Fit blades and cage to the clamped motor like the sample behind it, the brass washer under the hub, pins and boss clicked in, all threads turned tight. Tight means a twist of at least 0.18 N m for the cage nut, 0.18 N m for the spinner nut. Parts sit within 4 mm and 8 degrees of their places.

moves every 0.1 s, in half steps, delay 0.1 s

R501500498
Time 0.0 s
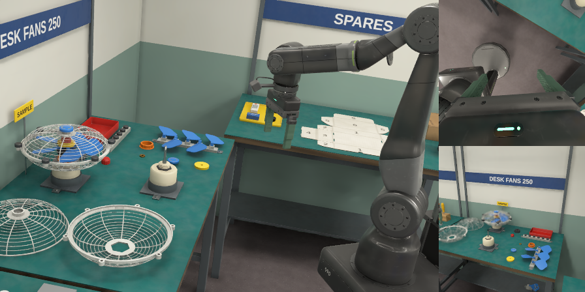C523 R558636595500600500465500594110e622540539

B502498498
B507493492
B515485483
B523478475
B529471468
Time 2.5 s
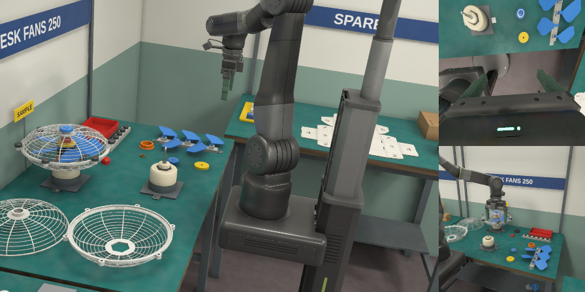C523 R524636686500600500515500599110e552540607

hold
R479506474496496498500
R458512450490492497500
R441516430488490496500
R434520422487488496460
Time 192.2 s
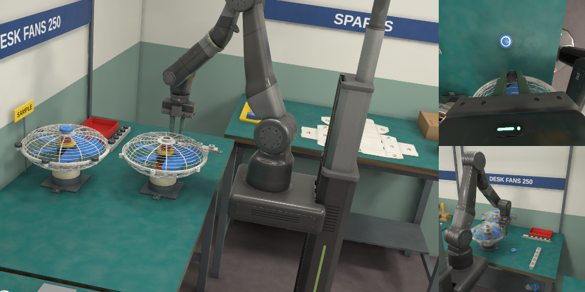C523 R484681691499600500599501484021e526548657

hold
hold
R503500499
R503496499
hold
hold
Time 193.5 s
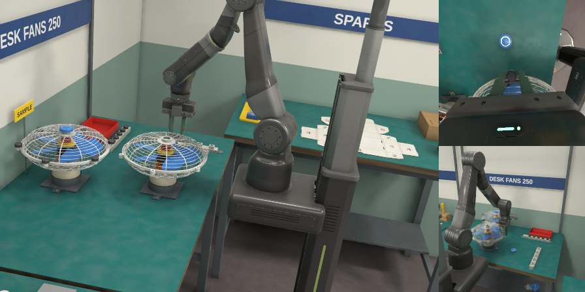C523 R484681691500600500599500484030e527548656

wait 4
R500500500
hold
hold
hold
R497476501
R488454507
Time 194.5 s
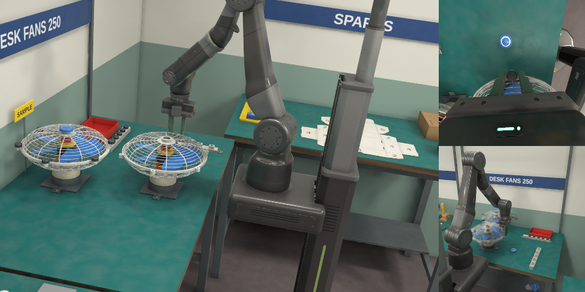C523 R484681691500600500599500484030e527548656

R463462524
R437488542
R420514554
R413528559
R411536558
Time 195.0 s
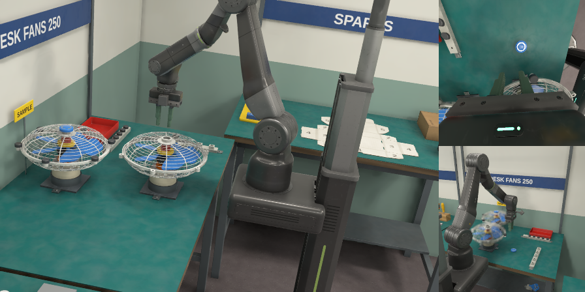C523 R469677701500600500599500484030e522550660

R413538558
R414540556
R414538556
R414538556
R415538558
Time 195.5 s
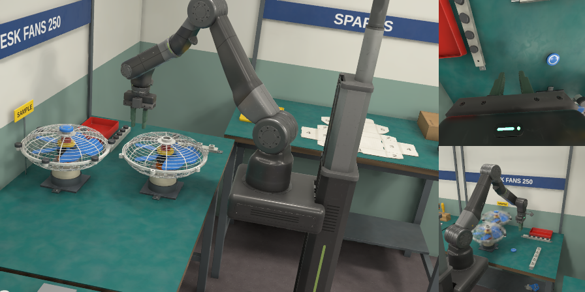C523 R445687717500600500599500484030e501566672

R413538558
R417536555
R430530546
R447522534
R471512517
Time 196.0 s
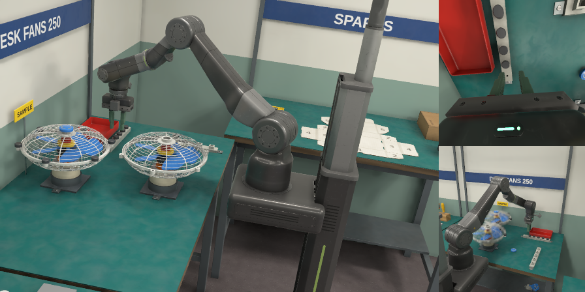C523 R424697731500600500599500484030e485586682

R491502505
hold
hold
hold
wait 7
R502516496
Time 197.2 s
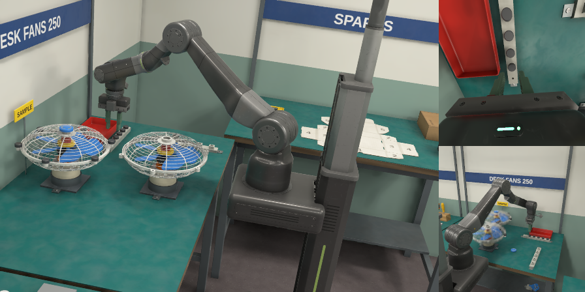C523 R421698733500600500599500484030e483590683

R502534496
R502546496
R501546498
R502538496
R501524498
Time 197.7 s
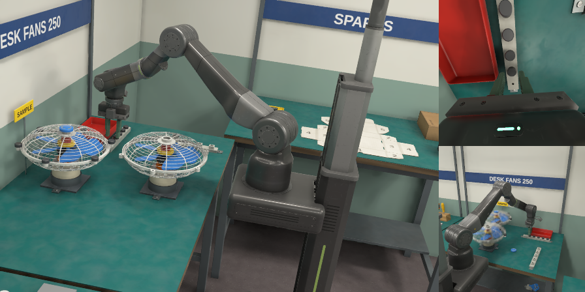C523 R421707733500600500599500484030e480595684

R501510498
R503502499
hold
R501498498500500500470
hold
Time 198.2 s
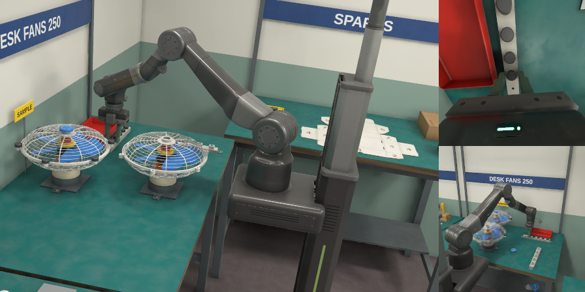C523 R421711733500600500599500484030e479597685

hold
hold
hold
hold
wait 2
R504472497
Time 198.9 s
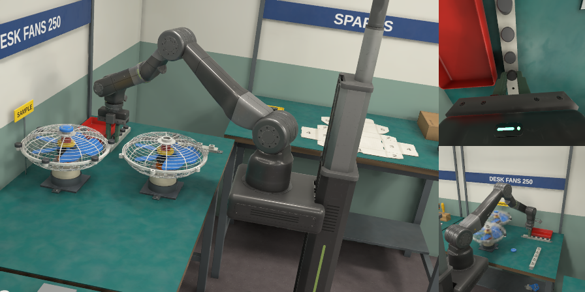C523 R421711733500600500599500484021e479597685

R503446495
R510422480
R516412463
R526410444
R533420429
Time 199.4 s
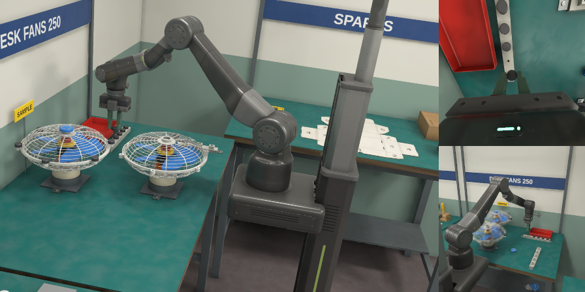C523 R423694727499600500599501484021e484586681

R538430418
R539438412
R541446409
R542452407
R543456405
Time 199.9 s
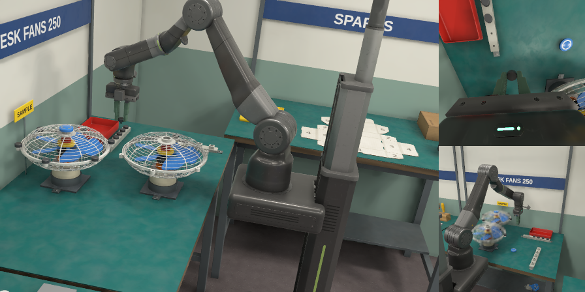C523 R433677705500600500599501484021e497567666

R544458403
R546464402
R546470402
R545474400
R545478400
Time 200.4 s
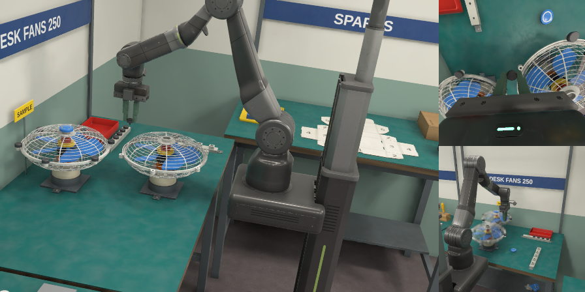C523 R445667678500600500599500484021e512554651

R546484398
R548490399
R548496399
R546500398
R546506398
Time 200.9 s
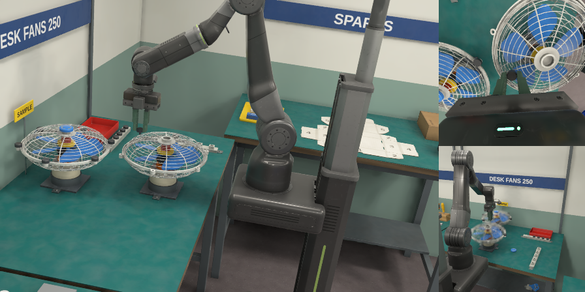C523 R457665651500600501599500484021e526547640

R545510400
R545512400
R544516403
R537520420
R526522444
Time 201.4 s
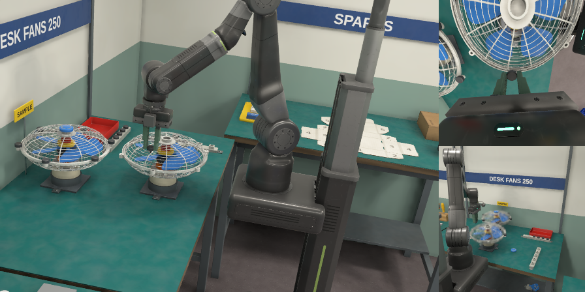C523 R469668624500600501599500484021e535545631

R514516471
hold
R502500501500502500500
hold
hold
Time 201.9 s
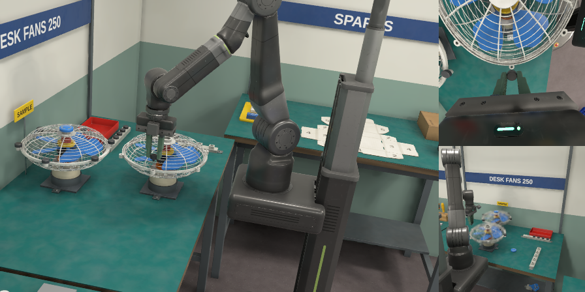C523 R472671618500600500599500483021e535545629

hold
hold
hold
R500500504
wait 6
R502520501
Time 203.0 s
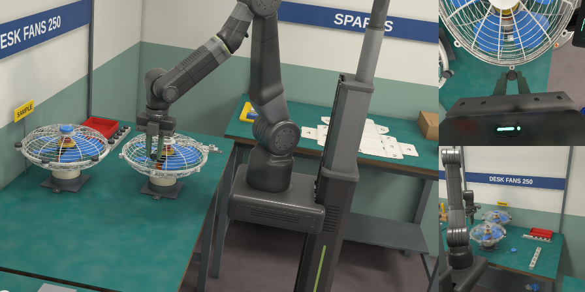C523 R472671619500600500599500483021e535545629

R502540501
R500542500
R500532500
R502522501
R502516501
